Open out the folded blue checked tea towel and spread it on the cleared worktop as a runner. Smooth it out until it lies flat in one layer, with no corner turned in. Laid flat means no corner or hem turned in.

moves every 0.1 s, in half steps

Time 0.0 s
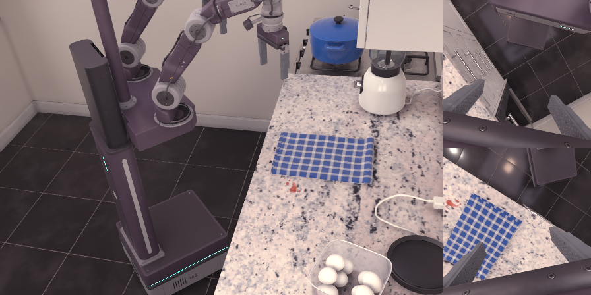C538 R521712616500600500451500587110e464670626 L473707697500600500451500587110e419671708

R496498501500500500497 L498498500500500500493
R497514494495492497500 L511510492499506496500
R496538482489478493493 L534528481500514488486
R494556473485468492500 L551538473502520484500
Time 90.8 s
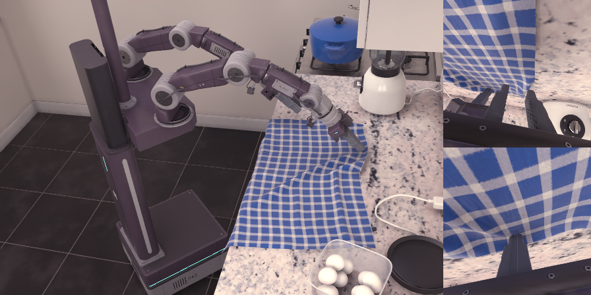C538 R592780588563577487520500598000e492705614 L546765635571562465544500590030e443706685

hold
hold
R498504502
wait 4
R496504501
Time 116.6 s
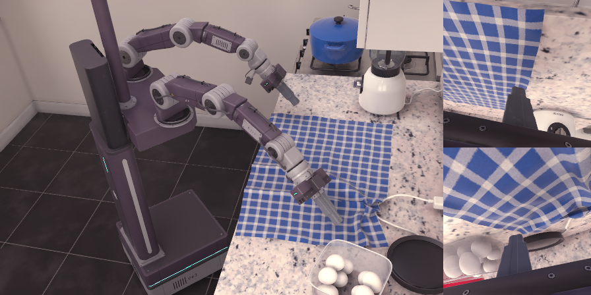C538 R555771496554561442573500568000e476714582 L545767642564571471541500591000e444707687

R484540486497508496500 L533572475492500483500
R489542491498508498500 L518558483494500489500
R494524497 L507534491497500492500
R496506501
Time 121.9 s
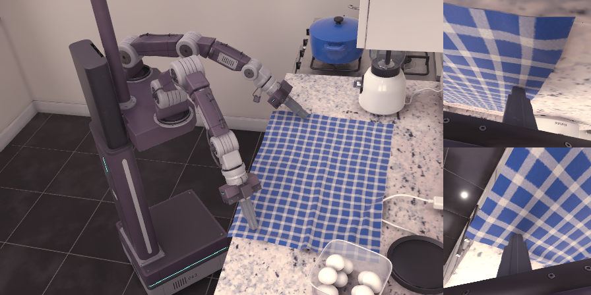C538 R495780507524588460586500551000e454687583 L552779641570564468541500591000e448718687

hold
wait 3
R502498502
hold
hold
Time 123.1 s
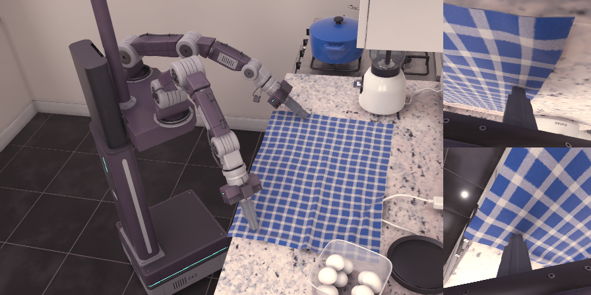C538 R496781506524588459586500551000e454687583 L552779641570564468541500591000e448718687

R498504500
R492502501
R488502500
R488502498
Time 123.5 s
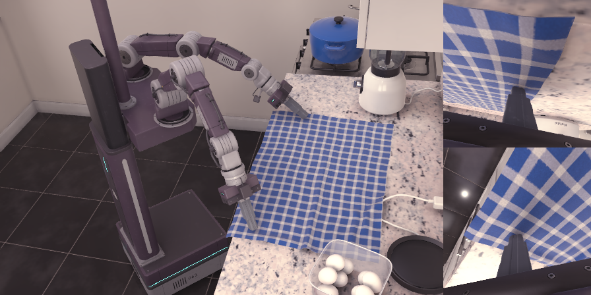C538 R494781506524588459586500551000e454687583 L552779641570564468541500591000e448718687

R490500499
hold
hold
hold
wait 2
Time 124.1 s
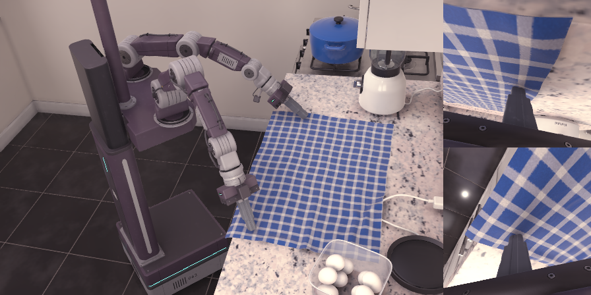C538 R494781506524588459586500551000e453687583 L552779641570564468541500591000e448718687

R491462511505504503514 L481466511503498508514
R483422523507508505532 L463430521506496515532
R474404534507510505500 L446410532509496521500
R468412545506508503517 L433418540512496527530
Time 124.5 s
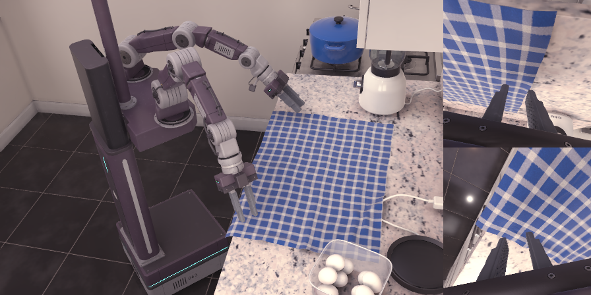C538 R491769510520590462588500547032e451680588 L546769645565571472539500592032e444706689

R463420552508506503500 L427424543512498529500
R461424554509506505514 L425428541512498527514
R459424556509506505500 L425428543510498525500
R459422556511504507511 L425428543509498521511
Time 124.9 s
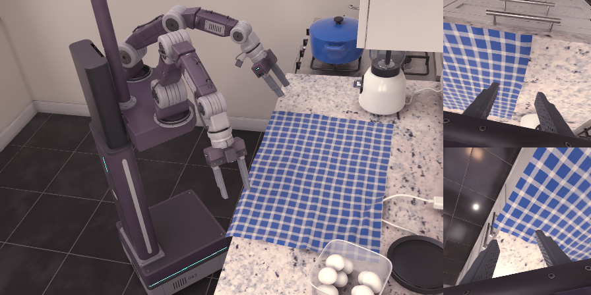C538 R483753520516593466590500543062e445671599 L531753653552583479538500593063e437691692

R457422556513504506500 L427428543509498519500
R459424554513504506506 L433432540506498515506
R464438545511504505500 L444444534504498512500
R472454534509502505500 L457460526503500510500
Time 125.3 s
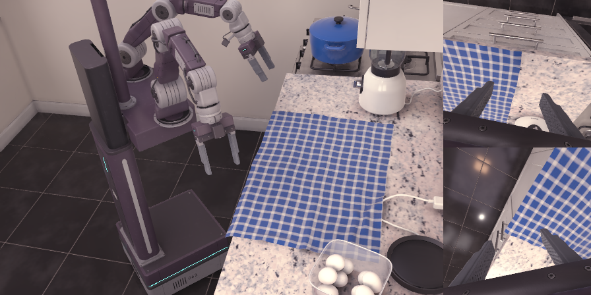C538 R475738531512595473591500541079e440666607 L518739661543588483537500593080e429681696

R485474520 L476478515
hold
hold
hold
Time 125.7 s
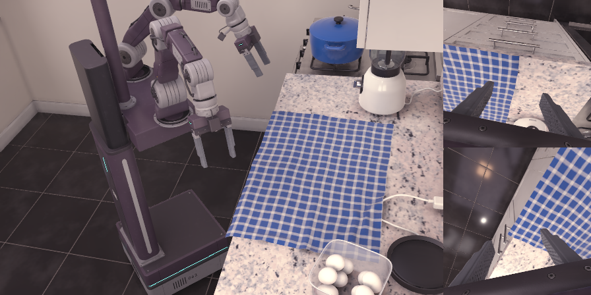C538 R473735533510596475591501541079e440666609 L515737662541590484537500593080e428680697

hold
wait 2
R498496502
hold
R498498502
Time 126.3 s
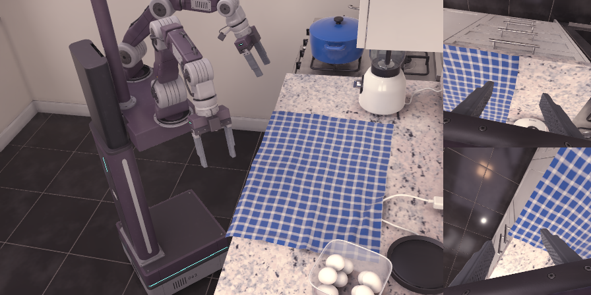C538 R473735533510596475591501541079e439666609 L515737662541590484537500593080e428680697

hold
hold
R498498502
hold
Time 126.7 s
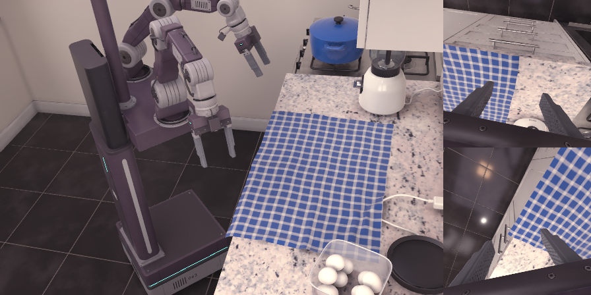C538 R473735533510596475591501541079e439666609 L515737662541590484537500593080e428680697

hold
hold
hold
hold
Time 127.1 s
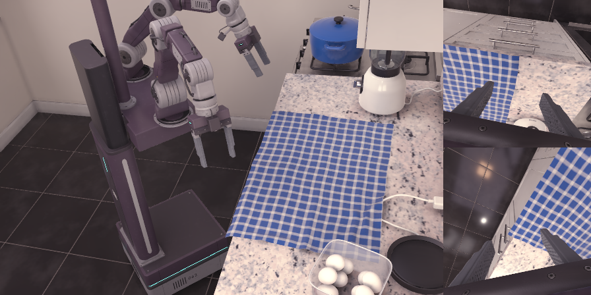C538 R473735533510596475591501541079e439666609 L515737662541590484537500593080e428680697

done
